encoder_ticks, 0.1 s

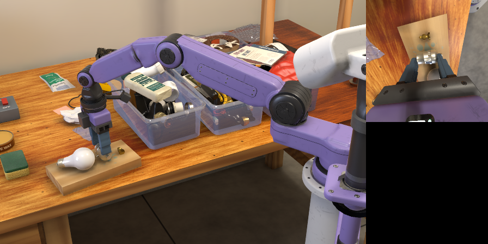R joints 16 -11 69 50 -3 62 -55, 649 -98 73, -3 -5 -100, -78 62 -1, 49. Camera -4 1013 876, 30 -81 -50, -94 -33 -2
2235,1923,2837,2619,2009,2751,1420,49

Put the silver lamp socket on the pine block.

2235,1923,2837,2619,2009,2752,1420,61
